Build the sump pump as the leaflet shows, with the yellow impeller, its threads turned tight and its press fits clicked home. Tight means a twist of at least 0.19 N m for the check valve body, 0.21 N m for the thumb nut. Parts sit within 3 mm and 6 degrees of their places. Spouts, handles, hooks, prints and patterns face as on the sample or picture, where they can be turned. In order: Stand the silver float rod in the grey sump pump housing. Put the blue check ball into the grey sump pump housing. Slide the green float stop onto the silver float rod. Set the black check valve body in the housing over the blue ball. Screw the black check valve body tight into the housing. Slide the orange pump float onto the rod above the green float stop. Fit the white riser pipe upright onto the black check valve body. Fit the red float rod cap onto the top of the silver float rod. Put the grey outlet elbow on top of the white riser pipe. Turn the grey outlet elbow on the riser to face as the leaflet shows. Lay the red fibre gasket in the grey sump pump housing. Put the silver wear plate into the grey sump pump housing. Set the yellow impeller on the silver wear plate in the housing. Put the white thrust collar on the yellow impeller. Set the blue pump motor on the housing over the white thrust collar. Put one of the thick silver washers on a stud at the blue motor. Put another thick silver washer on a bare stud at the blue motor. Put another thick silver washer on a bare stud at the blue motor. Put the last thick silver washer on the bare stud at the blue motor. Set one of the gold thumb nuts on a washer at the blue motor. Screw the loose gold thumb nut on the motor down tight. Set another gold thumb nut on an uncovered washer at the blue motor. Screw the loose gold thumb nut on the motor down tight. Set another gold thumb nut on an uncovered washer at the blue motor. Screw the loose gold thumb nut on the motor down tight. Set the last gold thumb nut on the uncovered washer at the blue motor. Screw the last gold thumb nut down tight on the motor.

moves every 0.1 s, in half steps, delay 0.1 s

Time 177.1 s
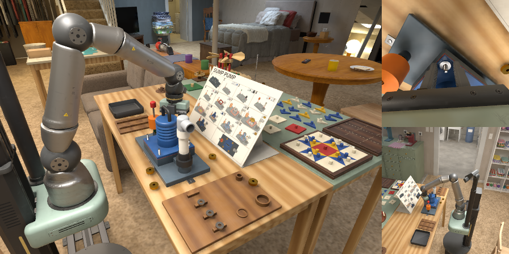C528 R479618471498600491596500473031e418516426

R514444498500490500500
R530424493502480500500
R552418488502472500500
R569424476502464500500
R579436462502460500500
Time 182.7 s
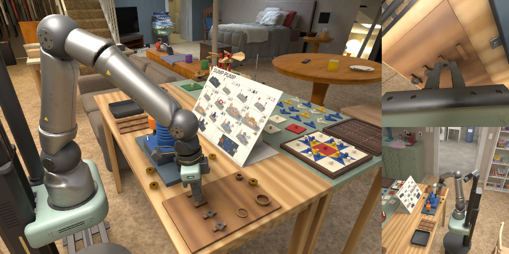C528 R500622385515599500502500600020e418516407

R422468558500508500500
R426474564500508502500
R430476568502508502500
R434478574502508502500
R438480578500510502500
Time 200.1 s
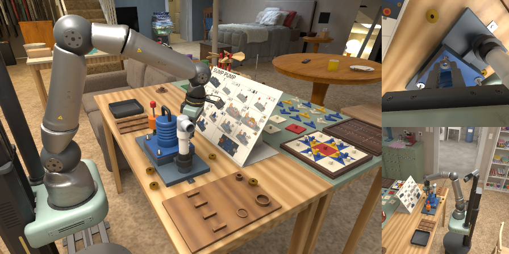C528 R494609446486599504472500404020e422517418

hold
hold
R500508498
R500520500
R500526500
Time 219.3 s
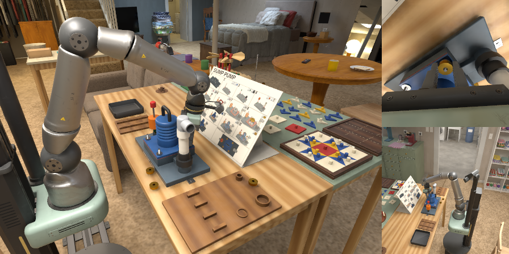C528 R494616446485599501494500400027e426518418

R500500500500552500500
R500500500500542500500
R500500500500526500500
hold
hold
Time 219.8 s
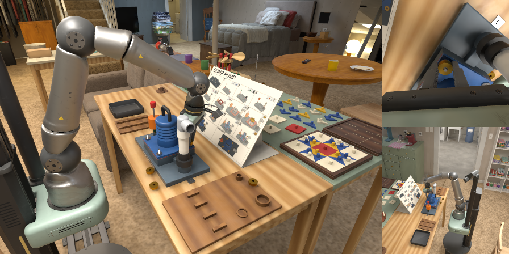C528 R494616446487599506461500408027e425518418

R500500500500504500511
hold
hold
hold
hold
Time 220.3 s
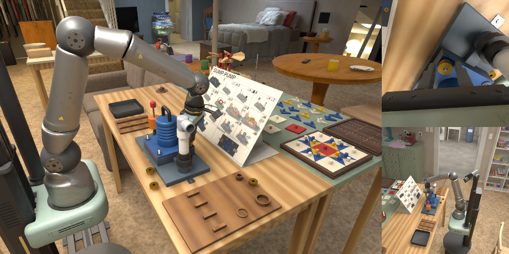C528 R494616446487599506460500408038e425518418

hold
R500480500500500500503
R500460500
R500438500
R500424500
R500416500
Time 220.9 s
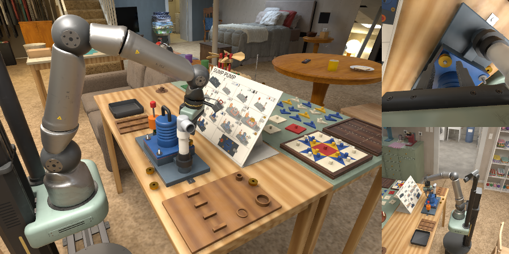C528 R494608446487599506460500408041e421517418

R500420500
R500436500
R500454500
R500476500
hold
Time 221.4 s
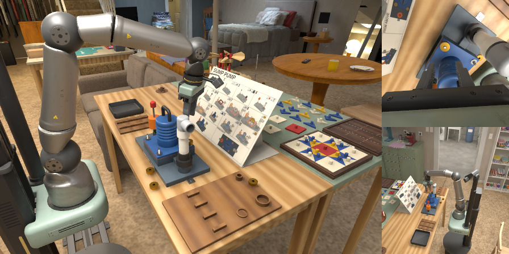C528 R494589446487599506460500408041e416515417

hold
hold
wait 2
B500509500
B500524500
B500537500
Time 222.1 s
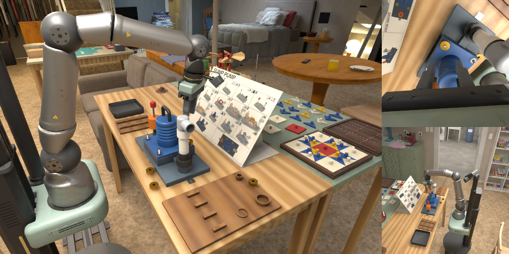C528 R494588446487599506460500408041e416515418

B500540500
B500532500
B500516500
hold
hold
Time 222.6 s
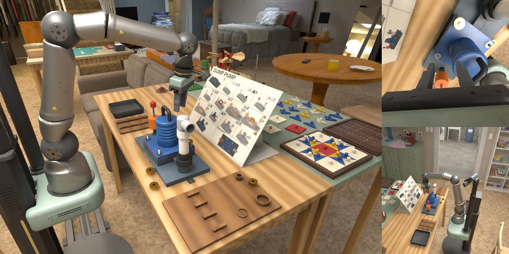C528 R485588462487599506460500408041e407515433

hold
hold
hold
hold
R494474492498514500500
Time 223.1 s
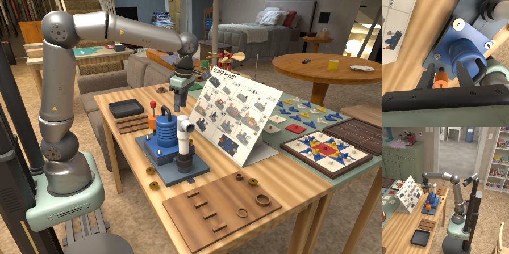C528 R486588461487599506460500408041e408515432

R487448480496530498500
R473440461496544496500
R462448445494558496500
R452466435494564498500
R450486434496564498500
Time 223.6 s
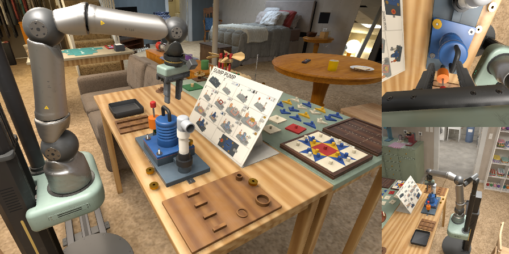C528 R479575451492599506428499431041e397513431

R454506437496564498500
R458520441496562496500
R464534447498562496500
R465544451498564498500
R471554457500564498500
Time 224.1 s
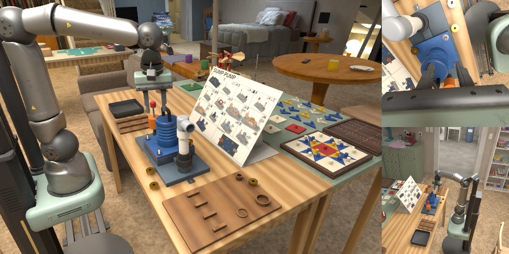C528 R467580435499600507401501485041e379512430

R475560465500564496500
R479564469502564496500
R483570475504564498500
R487576480504564498500
R490580484504564498500
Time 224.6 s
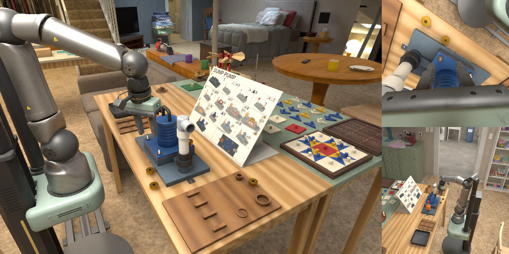C528 R461598426506599508411502545041e371513431

R492588488506562496500
R494592490506560496500
R496580494504550498500
R500564498504534498500
R500536500502518498500
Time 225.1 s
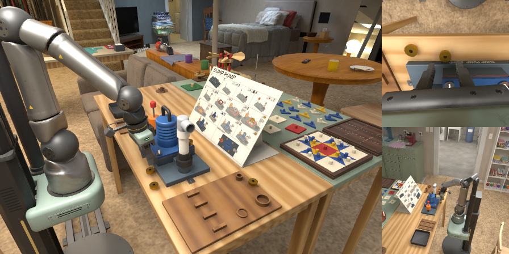C528 R459621423513599507447501584041e377512431

hold
hold
hold
R502516502
R504534502
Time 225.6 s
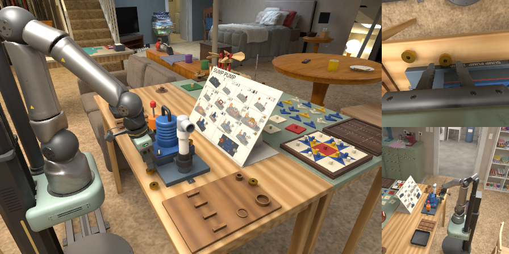C528 R459624423514599507451501587041e379512430

R504538502
R502532500502498500500
R500518500
R500506500500500500500
hold
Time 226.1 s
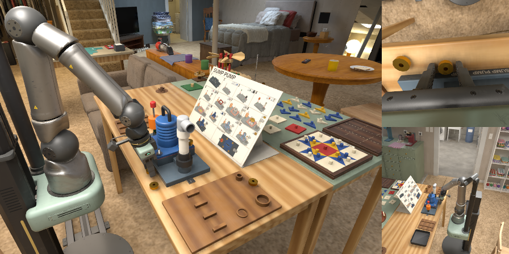C528 R460632423513599508450500587041e387512429

hold
R498500500500500500460
hold
hold
hold
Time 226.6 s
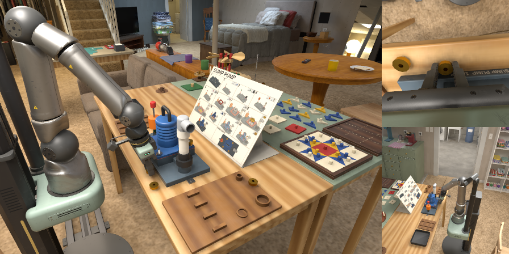C528 R460632424514599508450500587028e387512429

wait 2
R502476500
R502452500
R500434500500498500500
R502426500500492502500e451502517
R504440504498472502500e474502511
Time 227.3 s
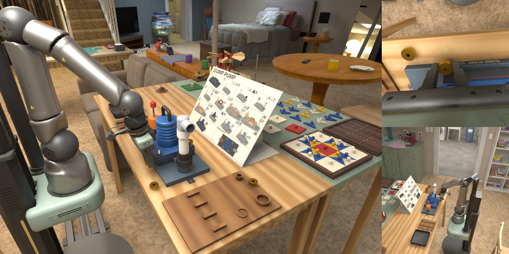C528 R460621424513599508449500586028e379512430

R510462510498452502500
R514474512498444502500
R514480512500442502500
R514482512500442502500
R516484512500442500500
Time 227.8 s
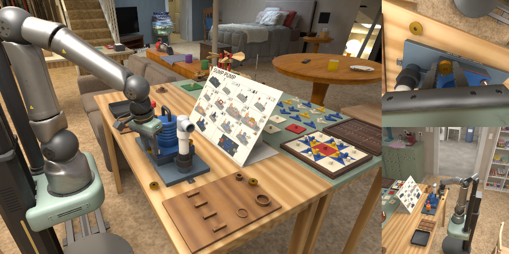C528 R463611426507599512415500553028e378512430

R518484515502442498500
R518486515504444500500
R518494515502452500500
R516502512502464498500
R510502508502480498500
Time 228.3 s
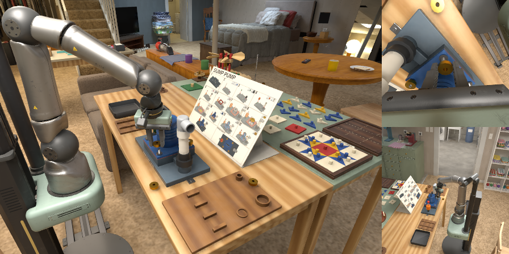C528 R468608430500599515400500506028e385512429

hold
R500500500
hold
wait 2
R500508500
R500516500
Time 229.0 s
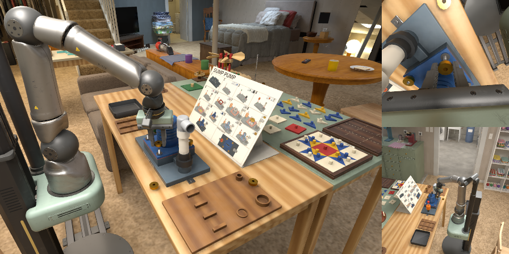C528 R468609431500599516400500500028e387512429

R500520500
R500518500
R500518500
R498518500
hold
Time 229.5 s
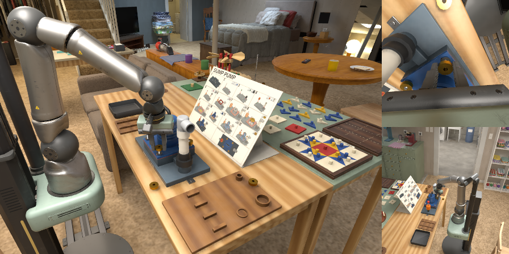C528 R468613431500599516400500500028e389512428

R500502500
hold
hold
R500502500500514500500
R500502500500528500500
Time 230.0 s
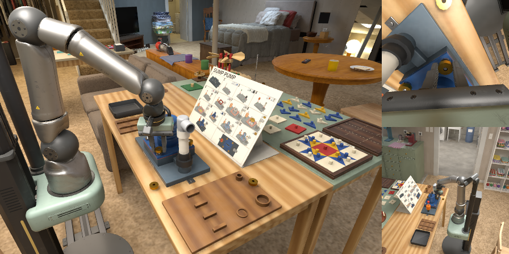C528 R468615431500599516400500502027e390512428

R500502500500534500500
R500502500500532500500
R500502500500520500500
hold
hold
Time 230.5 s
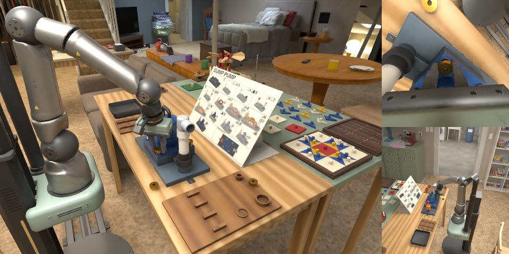C528 R468615431504599515403500526027e387512429

R500502500500500500540
R500502500500500500540
R500502500500500500540
R500500500500500500523
hold
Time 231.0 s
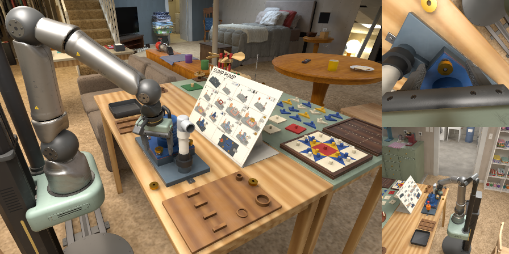C528 R468615431504599515403500526090e388512429

hold
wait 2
R470504507
R444506512
R450504497
R473502477
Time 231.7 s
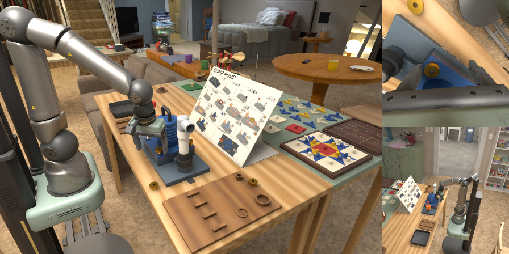C528 R461616432505599515403500526091e382512429

R471502479
R460500493
R460500511
R469500523
R483500534
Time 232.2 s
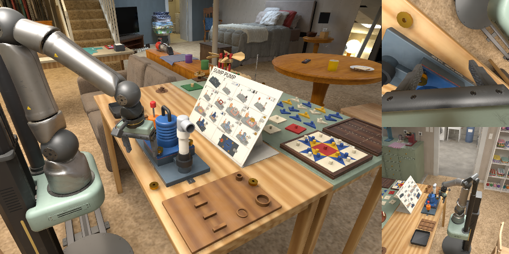C528 R453616429505599515404501527091e373513430

R499500542
R513500542
R519500537
R529500523
R538500507
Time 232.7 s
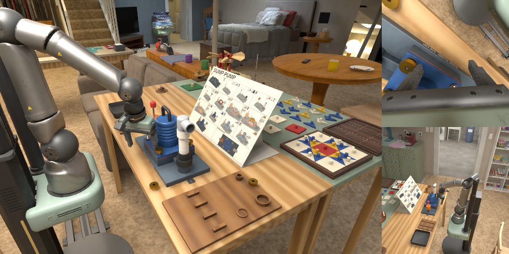C528 R453616439504599515404500526089e372513430

R542500491
R537500475
R521500461
R501500454
R485498456
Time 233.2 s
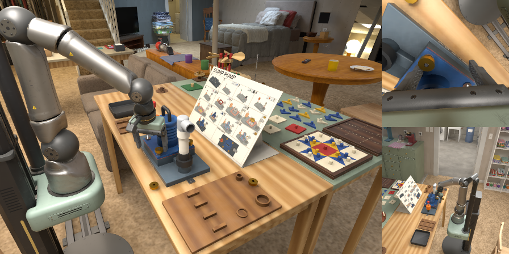C528 R461616435504599516403500524091e381512429

R479500463
R471500477
R460500491e468502511
R458500509
R467500523
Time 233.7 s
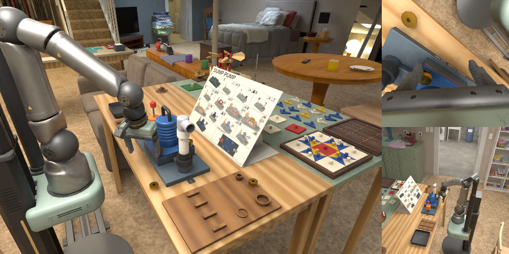C528 R455616429505599515404501527091e375512430

R483500534
R499500542
R513500540
R519500537
R529500523
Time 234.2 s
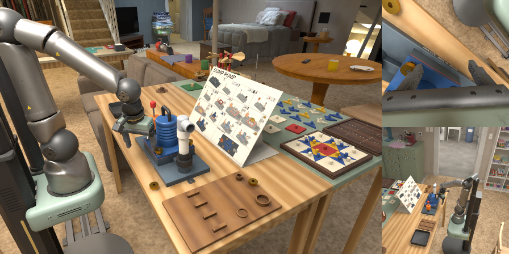C528 R452616437504599515404500527090e371513431

R538500509
R542500491
R537500475
R519498461
R501498456
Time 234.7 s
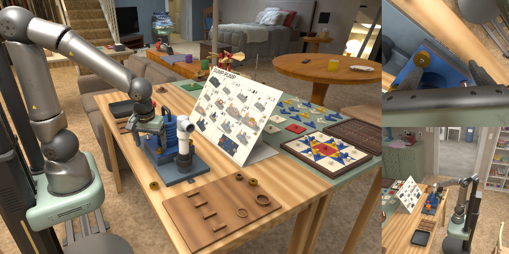C528 R461616438504599516403500524091e380512430

R493498472
R494500490
hold
hold
R488500484
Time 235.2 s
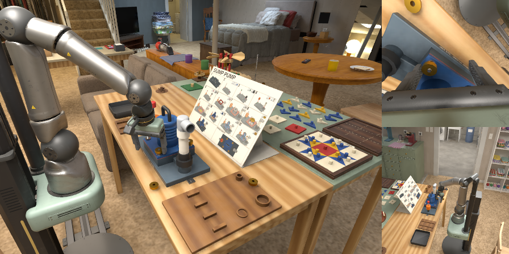C528 R461616433505599516403501526091e380512430

R481500471
R469500477
R458500493
R456500511
R467500525
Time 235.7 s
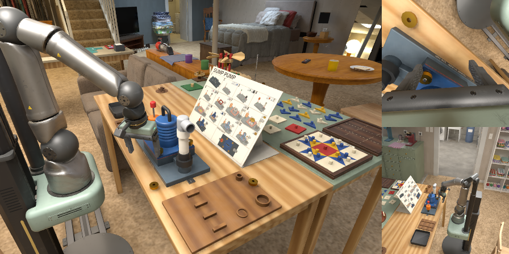C528 R454616429505599515404501527090e375512430

R487500534
R499500540
R501500538
R499500532
R511500530
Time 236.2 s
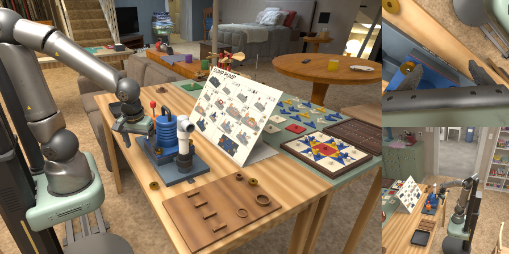C528 R451616437504599515404500526090e370513431

R533500527
R546502511
R548500491
R539500473
R525500461500498500500
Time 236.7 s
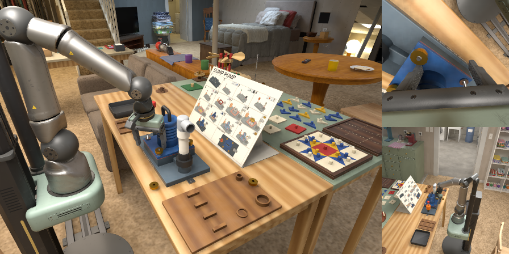C528 R461616440504599515403500526090e379512430

R513498460500486500500
R509500468500470500500
R513500480500450500500
R518500489500436500500
R522500495500432500500
